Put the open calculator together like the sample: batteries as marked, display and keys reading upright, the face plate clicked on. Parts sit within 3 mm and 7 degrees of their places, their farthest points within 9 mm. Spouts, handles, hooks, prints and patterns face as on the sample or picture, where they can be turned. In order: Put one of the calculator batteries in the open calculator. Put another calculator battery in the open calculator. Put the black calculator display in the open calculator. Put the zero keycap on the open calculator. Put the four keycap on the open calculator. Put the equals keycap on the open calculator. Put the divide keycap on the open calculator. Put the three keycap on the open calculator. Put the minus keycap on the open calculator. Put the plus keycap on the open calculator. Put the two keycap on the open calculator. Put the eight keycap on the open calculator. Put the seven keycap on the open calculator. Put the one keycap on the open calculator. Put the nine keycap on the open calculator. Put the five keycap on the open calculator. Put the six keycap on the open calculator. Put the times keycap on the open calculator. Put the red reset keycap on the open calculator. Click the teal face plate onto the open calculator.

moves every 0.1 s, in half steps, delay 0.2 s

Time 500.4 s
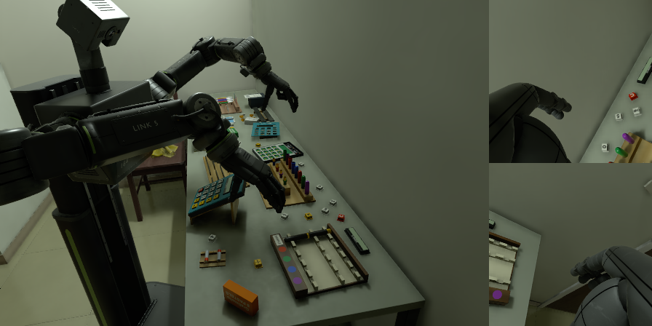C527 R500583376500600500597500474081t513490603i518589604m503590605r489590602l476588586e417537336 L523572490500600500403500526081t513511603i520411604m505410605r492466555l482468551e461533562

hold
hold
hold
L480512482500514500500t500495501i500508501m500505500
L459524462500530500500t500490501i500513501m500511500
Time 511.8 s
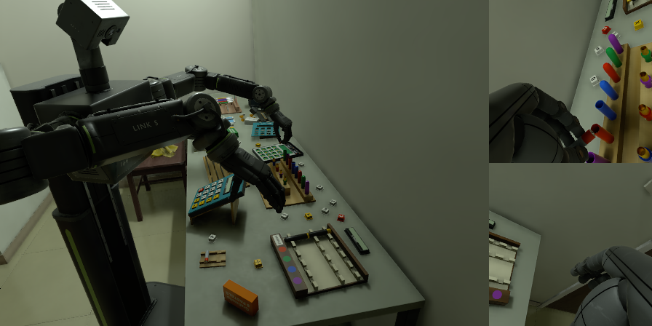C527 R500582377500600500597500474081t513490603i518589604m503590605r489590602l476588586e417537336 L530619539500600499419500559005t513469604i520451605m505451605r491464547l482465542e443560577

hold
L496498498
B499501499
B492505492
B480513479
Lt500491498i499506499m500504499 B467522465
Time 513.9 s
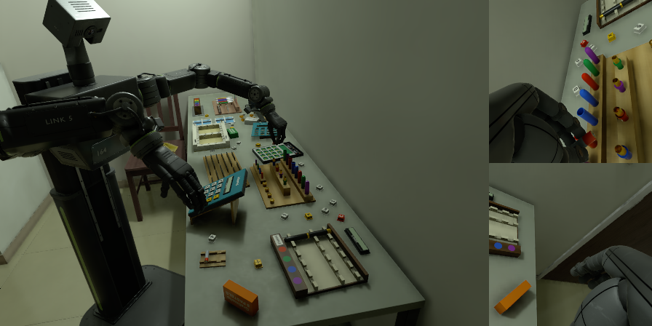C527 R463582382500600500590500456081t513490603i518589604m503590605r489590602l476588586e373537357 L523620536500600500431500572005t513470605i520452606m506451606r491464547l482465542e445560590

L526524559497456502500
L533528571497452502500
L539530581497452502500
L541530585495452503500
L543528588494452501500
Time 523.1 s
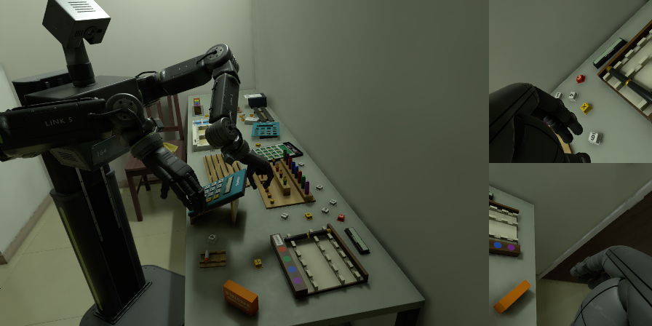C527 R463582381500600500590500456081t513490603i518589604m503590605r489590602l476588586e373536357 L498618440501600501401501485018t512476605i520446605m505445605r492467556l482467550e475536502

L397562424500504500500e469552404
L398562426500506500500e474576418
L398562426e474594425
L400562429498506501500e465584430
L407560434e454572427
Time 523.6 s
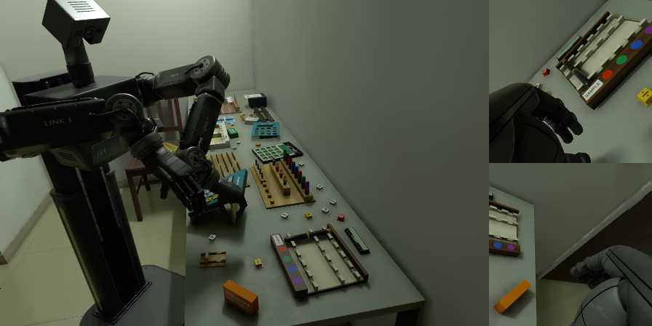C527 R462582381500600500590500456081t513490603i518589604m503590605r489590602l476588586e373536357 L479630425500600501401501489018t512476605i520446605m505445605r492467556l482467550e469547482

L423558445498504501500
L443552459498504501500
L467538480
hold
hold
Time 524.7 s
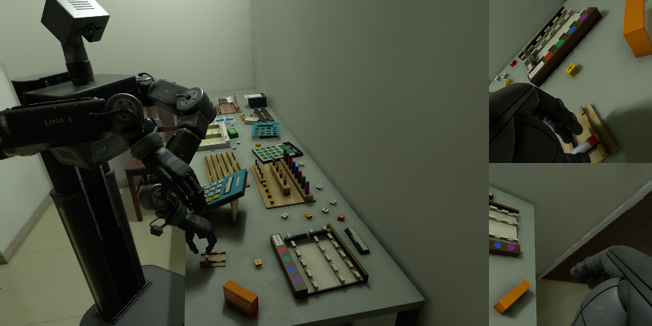C527 R463582381500600500590500456081t513490603i518589604m503590605r489590602l476588586e373536357 L461644411500600500400500492018t512476605i520446605m505445605r492467556l482467550e460560470

L501500506
hold
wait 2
Re501510502 L507514508500508500500e508516509
L514526512500512500500e517528520
L514532512500512500500e517540520
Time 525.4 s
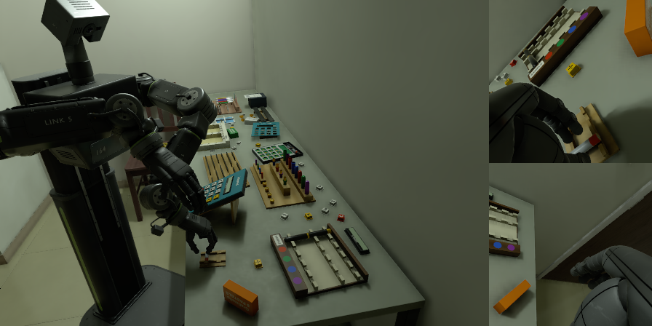C527 R462582381500600500590500456081t513490603i518589604m503590605r489590602l476588586e373536357 L462645412500600500400500494018t512476605i520446605m505445605r492467556l482467550e461561471

L508528509t500496500i500502500m500502500e509538515
L502520503t500494500i500504500m500505500e503528510
L499512503i500504500e500522504
Lt500495500i500505500m500505500
Lt500495500i500505500m500505500
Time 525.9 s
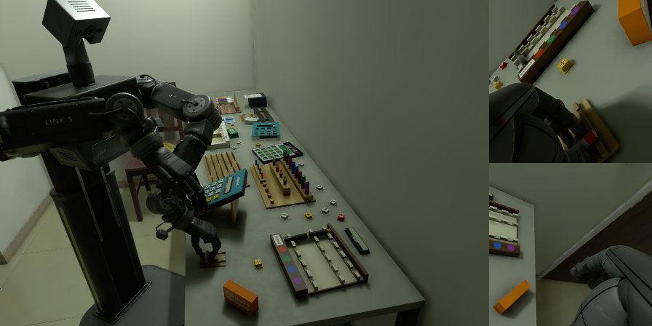C527 R463582381500600500590500456081t513490603i518589604m503590605r489590602l476588586e373536357 L463650413500600500400500498009t512471605i520449605m505449605r492467556l482467550e463568474

Lt500499500i500505500m501500500
Lt501495498i500501499m500501499r500500499
Lt501490496i499502498m500503498r500500498l501499498
L498500501t501489496r500500497
Li499504499m499505498
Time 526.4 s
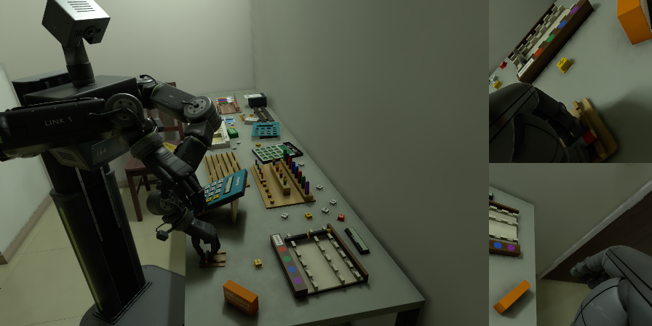C527 R463582381500600500590500456081t513490603i518589604m503590605r489590602l476588586e373536357 L463650413500600500400500498006t513469605i520451605m506451605r492467555l482467550e463568474

Li499505499r500500497l500500498
hold
L499498503m500505498r500500498l500500498
L509482507r500500498l500500498
L521460511e515466514
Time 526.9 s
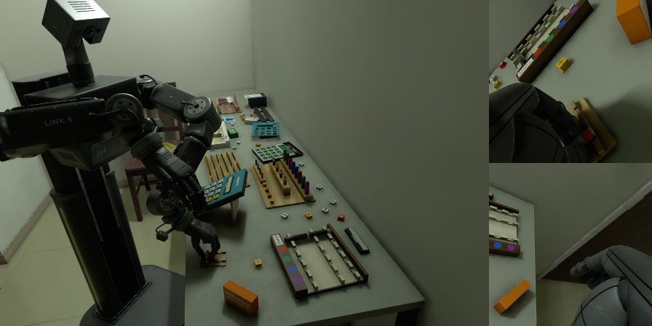C527 R463582381500600500590500456081t513490603i518589604m503590605r489590602l476588586e373536357 L463651413500600500400500498005t513469604i520450605m505451605r492467551l482467547e463568474

L548444523500498500500r500500498l500499498e528460528
L578440533500496500500e539464546
L602444542500494500500e540456555
L612448548500494500500r500499499l500499499e533442552
L610452556500494500500e529438553
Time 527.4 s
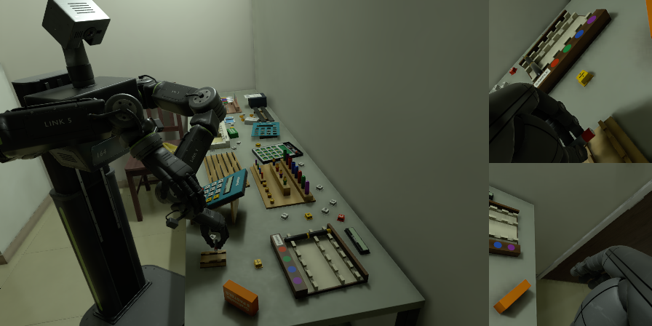C527 R463582381500600500590500456081t513490603i518589604m503590605r489590602l476588586e373537357 L477640418500600500400500496005t513469604i520450605m505451605r492467549l482466544e469561481

L605458568e532452565
L596466583499494498500e534466577
L584478599t500492497i499505498r500499499l500500499e534474589
L574488612500494500500e531478596
L563494618502494499500e527484600
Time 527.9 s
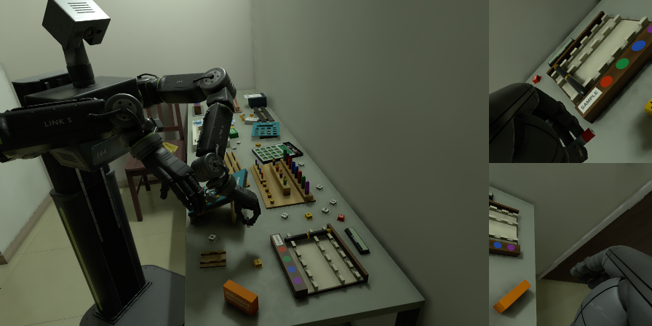C527 R463582381500600500590500456081t513490603i518589604m503590605r489590602l476588586e373537357 L499633434500600500400500492005t512469604i519451605m505451605r492465548l482465543e476550496

L558498621502494499500e523494605
L556498622502494499500i500504499r499499499
L551498625500494500500
L542498629
L522496631500496500500e495490612
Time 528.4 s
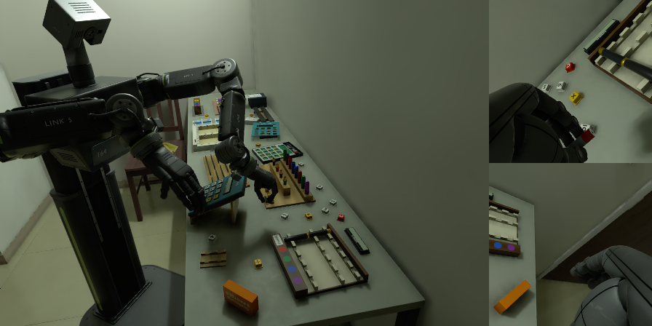C527 R463582381500600500590500456081t513490603i518589604m503590605r489590602l476588586e373537357 L510632457500600500401500488006t512469604i520451605m505451605r491464547l481465543e481548519

L501494632500494500500e487500619
L483490631e477506630
L470488630502494499500
L466488620502494499500
L465490609
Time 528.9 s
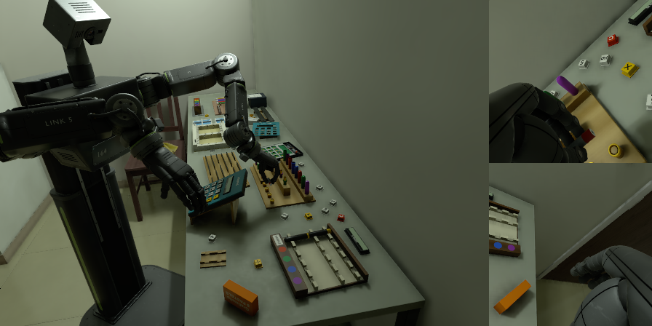C527 R463582381500600500590500456081t513490603i518589604m503590605r489590602l476588586e373537357 L510631488501600500401500485005t512469604i520451605m505451605r491464547l481465542e478548546

L474494578501496502500
L484496544
hold
hold
hold
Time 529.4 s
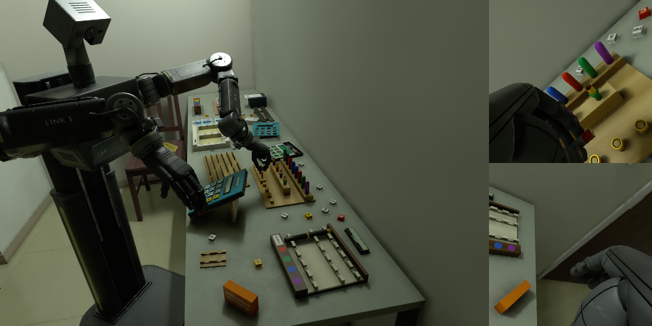C527 R463582382500600500590500456081t513490603i518589604m503590605r489590602l476588586e373537357 L507630500500600500402500483005t512469604i520451605m505451605r491464547l481465542e471549562

hold
hold
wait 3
B499502500
Lt501491498i499505498 B493510500
B484523500
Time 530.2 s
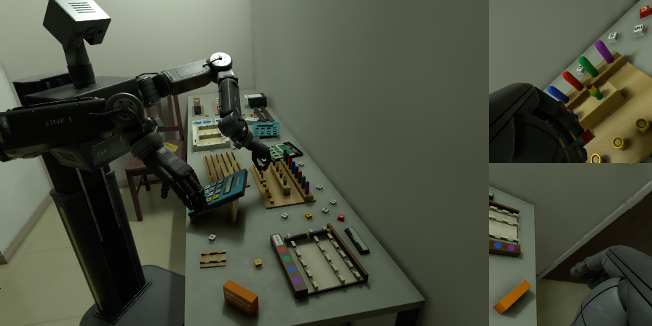C527 R463582381500600500590500456081t513490603i518589604m503590605r489590602l476588586e373537358 L507630500500600500402500482005t512469604i520451605m505451605r491464547l481465542e471549562

B477533500
B475535500
B479529500
B488516500
L501500486
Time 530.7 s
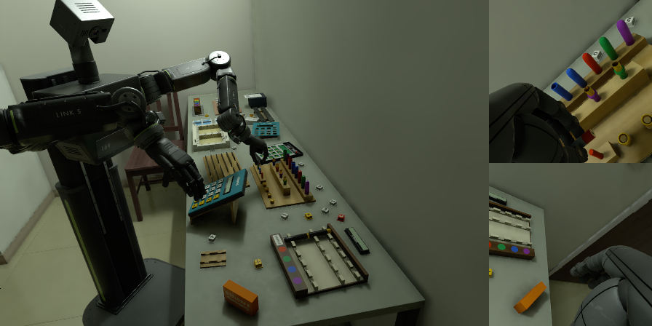C527 R460581399500600499590500456081t513490603i518589604m503590605r489590602l476588586e370537375 L504630518500600500402500482005t512469605i520452605m505451605r491464547l481465542e468549580

hold
hold
hold
hold
hold
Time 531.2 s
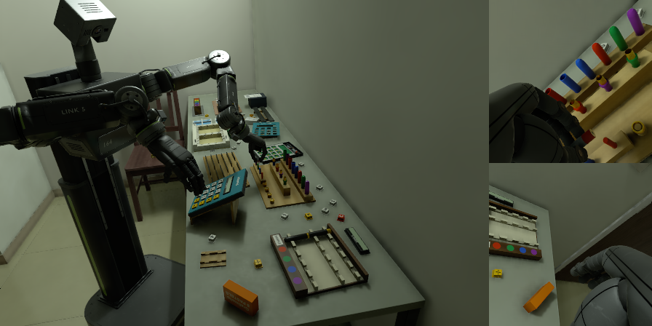C527 R460583399500600501590501456081t513490603i518589604m503590605r489590602l476588586e370537376 L504630518500600501402500483005t512469605i520452605m505451605r491464547l481465542e468549581

hold
hold
hold
hold
hold
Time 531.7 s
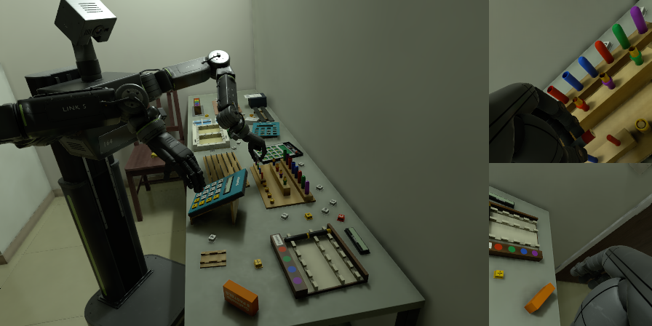C527 R460582400500600500590500456081t513490603i518589604m503590605r489590602l476588586e370537377 L503630519500600500402500482005t512469605i520452605m505451605r491464547l481465542e468549581

L500502531497498499500e483520534
L501506560497496499500e461538567
L503512596495496499500e433560598
Re503502501 L509516618495494499500e413562608
L521516629495494499500e407550597
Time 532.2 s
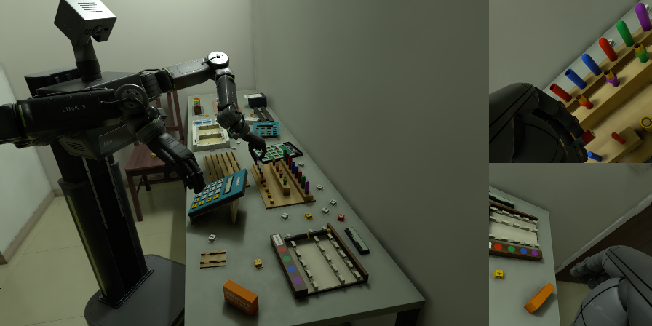C527 R460582400500600500590500456081t513490603i518589604m503590605r489590602l476588586e370537376 L504630525500600499402500481005t512469605i520452605m505451605r491464547l481465542e463554590

L535516630496494498500
L552516623496494498500
L564516616496494498500
L572518613495494499500
L575518611493494497500
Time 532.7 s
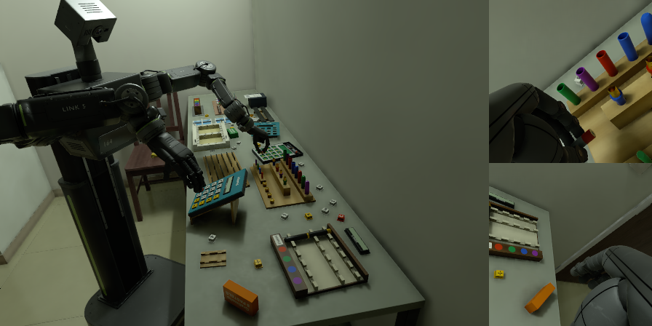C527 R459582401500600500590500456081t513490603i518589604m503590605r489590602l476588586e370537377 L511634551501600495403500477005t512469605i520452605m505451605r491464547l481465542e446562606

L576516608
L576516608495494496500
L578516607495494496500
L577514606495494496500
L575514602496494498500
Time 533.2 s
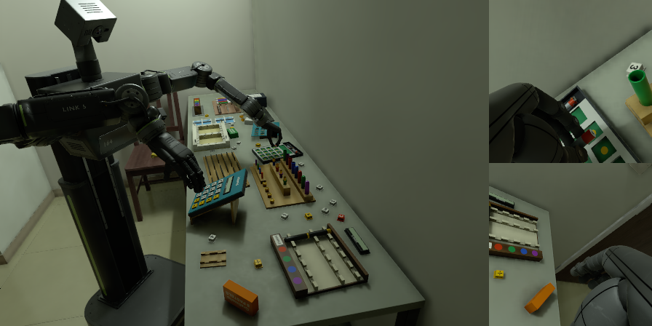C527 R460582401500600500590500456081t513490603i518589604m503590605r489590602l476588586e370537377 L527638574502600491403499474005t512469605i520452605m505451605r491464547l481465542e445563607

L570514594496494498500
L556522574495494496500
L538526552495494496500
L521522527
L509510511
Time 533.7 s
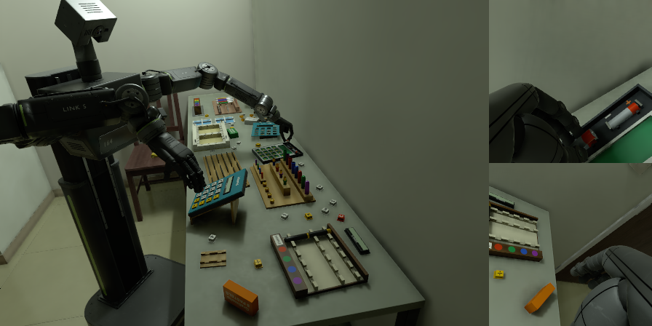C527 R460582401500600500590500456081t513490603i518589604m503590605r489590602l476588586e370537377 L542643594503599487405499470005t512469605i520452605m505451605r491464547l481465542e453564601

hold
hold
hold
hold
hold
L498498497
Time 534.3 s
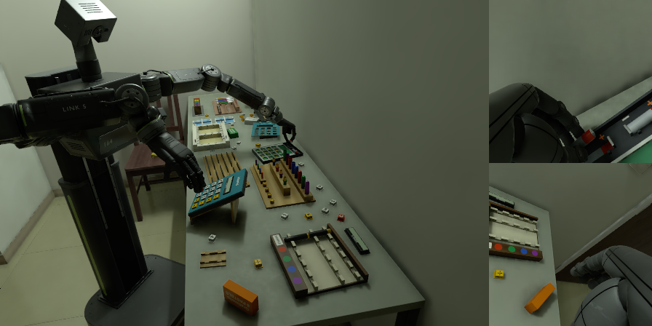C527 R460582401500600500590500456081t513490603i518589604m503590605r489590602l476588586e370537377 L544645597504599486405500469005t512469605i520452605m505451605r491464547l481465542e454565600

L497498495
hold
hold
L497496499
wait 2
L494508494
L492518491
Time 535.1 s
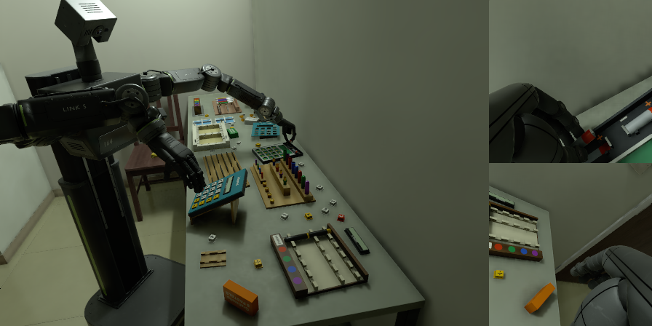C527 R460582401500600500590500456081t513490603i518589604m503590605r489590602l476588586e370537377 L544645596504599486405500469005t512469605i520452605m505451605r491464547l481465542e454565600

L492522491
L493518497t501492498i499503499m500503499
L496512500t500497500i500501500m500501500
L497508502t500501500i500499500m500499500
L497504499t500501500i500499500m500499500
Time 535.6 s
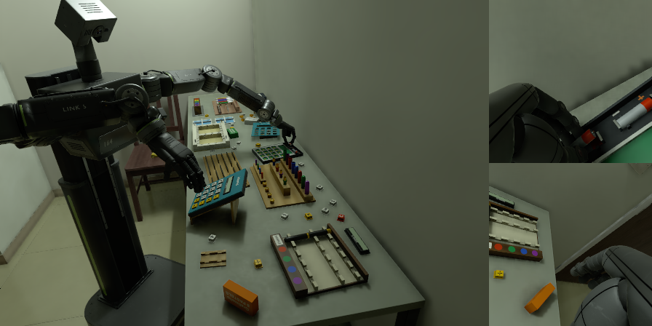C527 R460582401500600500590500456081t513490603i518589604m503590605r489590602l476588586e370537377 L543649595504599486405500469006t512470605i520451605m505451605r491464547l481465542e455566599

Lt500502499i500498500m500497500
Lt500502500i500497500m500496501
Lt500504500i500497500m500495501
Lt500504500i500498500m500494501
Lt500505500i500499500m500493501
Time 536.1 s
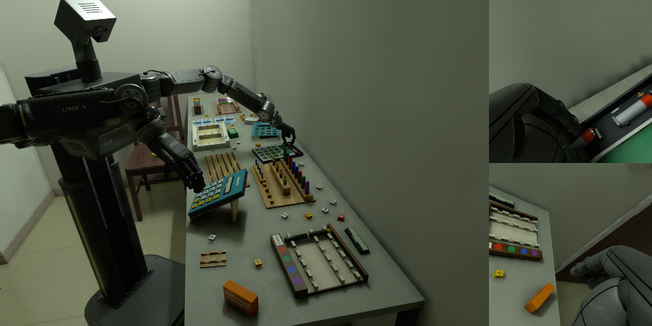C527 R459582401500600500590500456081t513490603i518589604m503590605r489590602l476588586e370537377 L543649595505599486405500469009t512471605i520448605m505451604r491464547l481465542e455566598

L497498499507502503500m500492502
L500492496521500508500t500506501m500492502
L500484496527500510500t500498501i500503501m500500502r500502509l501502508
L500476496522500506500
L499474498t500495500i500505500m500504501
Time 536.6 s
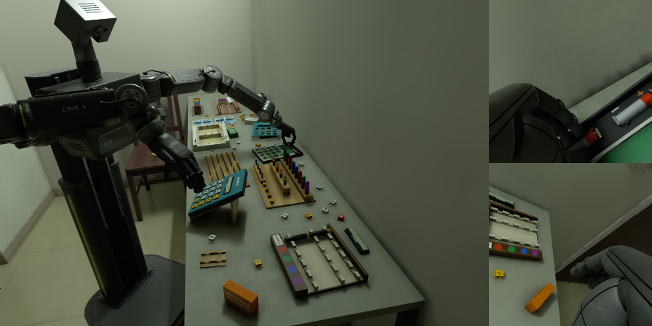C527 R459582401500600500590500456081t513490603i518589604m503590605r489590602l476588586e370537377 L543649595502600493405500469013t512473604i520447605m505447604r491464547l481465543e456566597

L497480499t500494500i500507500m500505500
L497490499t500494500i500507500m500506500
L499500498t500495500m500506500
L499508498i500504499m500506500
L497514499t501494498i499505498m500503498l500500499
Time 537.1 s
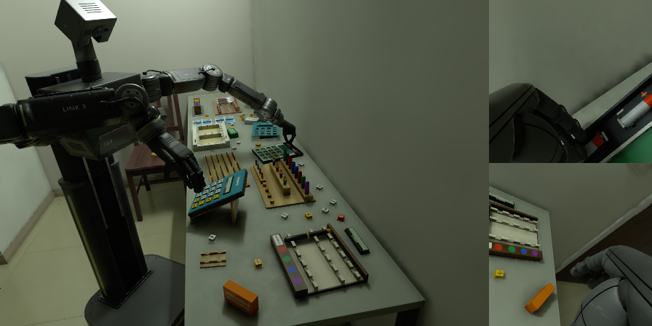C527 R459582401500600500590500456081t513490603i518589604m503590605r489590602l476588586e370537377 L543646595500600500405500469000t512465605i520456606m505454606r491466556l482467550e456565598

L497516499t501491497i499505498m500503498r500500498l500500498
L497520499t501490497m500503498
L497522499t501492498i499505499m500503499r500500497l501500498
L497528499t501492497i499506498l501500498
L497528499i498506498r500500498
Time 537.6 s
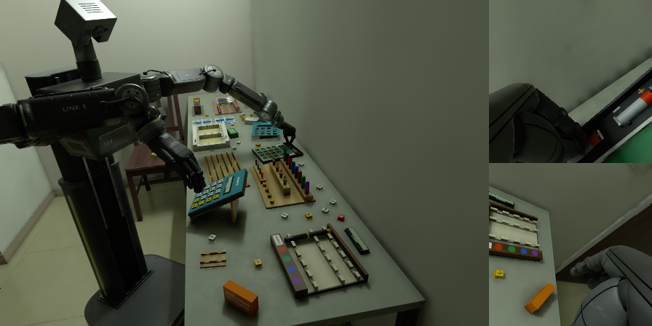C527 R459582401500600500590500456081t513490603i518589604m503590605r489590602l476588586e370537377 L543648595501600500405501469000t512463604i520458605m505456605r491466554l482467549e457566597

L496526500r500499498l500500498
hold
hold
hold
hold
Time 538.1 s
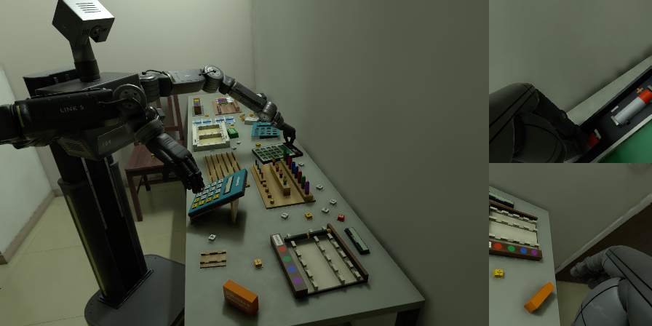C527 R459582400500600500590500456081t513490603i518589604m503590605r489590602l476588586e370537377 L544649595502600500405502469000t511463604i520459605m506455606r491465551l482467546e458566596

L496500498500500504500
L495474491
L490448464501496502500t502500499i500499500m500500498r500500501l500500501
L484426433500494500500t501513501i502487502m500489500r500500502l500500502
L477420407500490500500t501521501i501479501m500483500l500500503
L474426394500490500500t501520500i501479500m500483500r500500502
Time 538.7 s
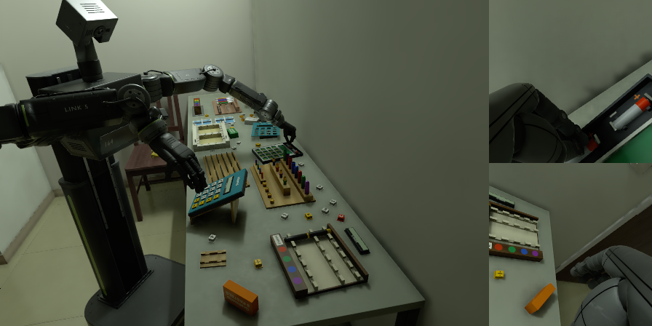C527 R460582401500600500590500456081t513490603i518589604m503590605r489590602l476588586e370537377 L543643590500600500406500467000t512465604i520458606m506453605r491465552l482467547e455564599

L477434390500490500500i499486499r500500502
L479438389500490500500i499493498m500495500l500500501
L479436389500490500500t500502500i499497499
Re503498501 L477438390500490500500r500500501e529478471
L476440398500492500500l501500501
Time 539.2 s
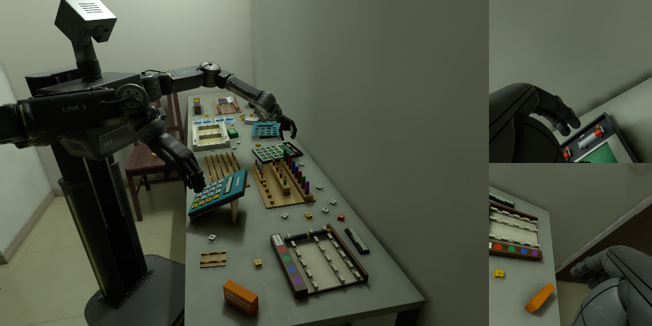C527 R460582401500600500590500456081t513490603i518589604m503590605r489590602l476588586e370537377 L538629568501600500408501460036t513485604i520437605m506436605r491465554l482467549e456561598

L480448412498492501500r500501501
L486466441
hold
hold
L497498499
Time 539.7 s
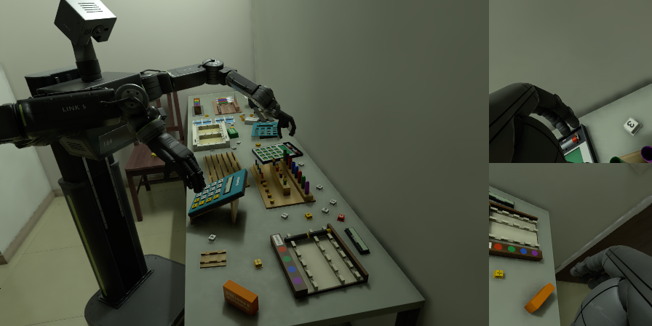C527 R460582401500600500590500456081t513490603i518589604m503590605r489590602l476588586e370537377 L535619551501600500411500455037t513485604i520436605m506436605r492466556l482467550e460557593

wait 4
L498500501
hold
hold
hold
B501500499
B505499491
B513496477
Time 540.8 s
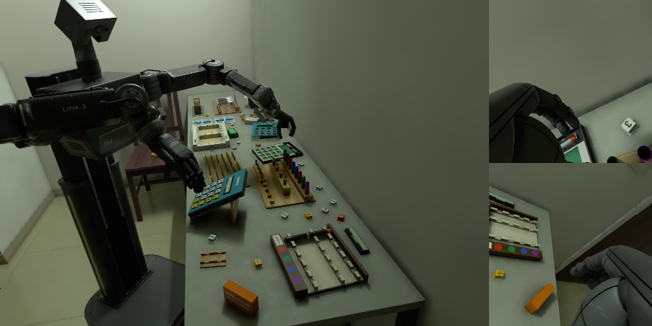C527 R460582401500600500590500456081t513490603i518589604m503590605r489590602l476588586e370537376 L535620551500600499411500455037t513485604i520436605m506436605r492466556l482467550e460557593

B522493461
L500500493503500501500 B529490447
B535488436
B539487430
B539487429
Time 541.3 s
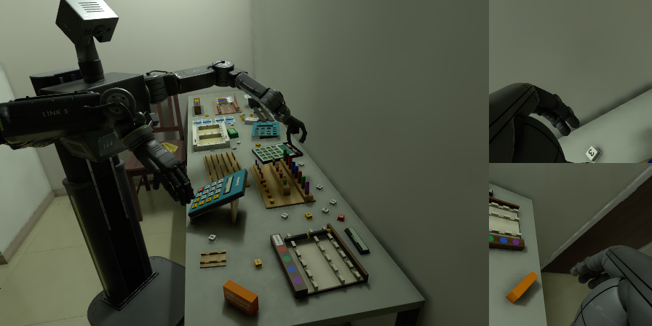C527 R452582378500600500582500443081t513490603i518589604m503590605r489590602l476588586e359537368 L549620515500600500405500469037t513485604i520436605m506436605r492466556l482467550e482557568

B537487432
B533488439
B528491450
B519494465
B510497481
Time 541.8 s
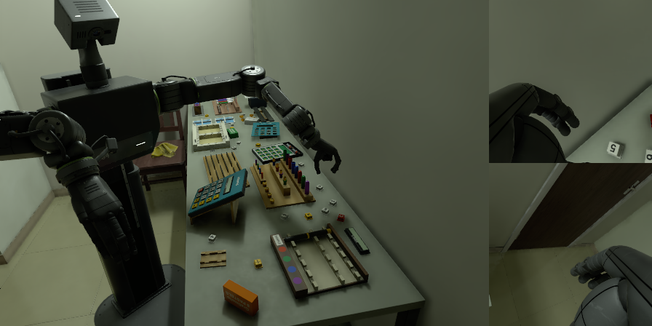C527 R435582348500600500568500427081t513490603i518589604m503590605r489590602l476588586e341537358 L559620461500600500400500491037t513485604i520436605m506436605r492466556l482467550e506557525

L500498507
hold
hold
hold
hold
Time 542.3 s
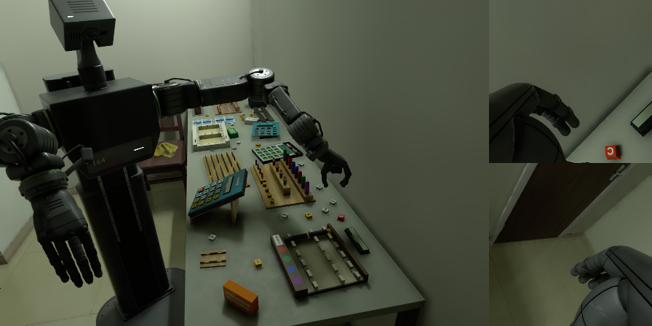C527 R429582343500600500564500423081t513490603i518589604m503590605r489590602l476588586e338537357 L560619450500600500400500495037t513485604i520436605m506436605r492466556l482467550e509557518

hold
hold
hold
hold
hold
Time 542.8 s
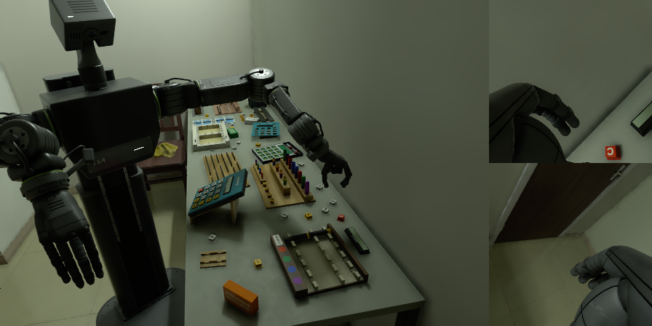C527 R430582343500600500564500423081t513490603i518589604m503590605r489590602l476588586e338537357 L560620449500600500400500496037t513485604i520436605m506436605r492466556l482467550e509557518

L500502496
L506518478500498500500
L516540456500494500500
L525562429500492500500
L531578412500492500500
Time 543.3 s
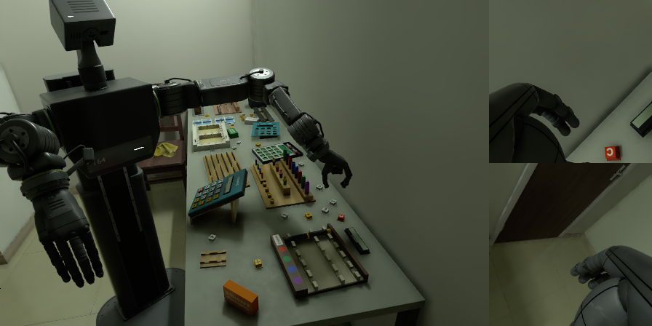C527 R430582343500600500564500423081t513490603i518589604m503590605r489590602l476588586e338537357 L561621448500600500400500495037t513485604i520436605m506436605r492466556l482467550e510558514

L533584403499492498500
L531582407499492498500
L523576426499492498500
L516566449499492498500e485544404
L509544472
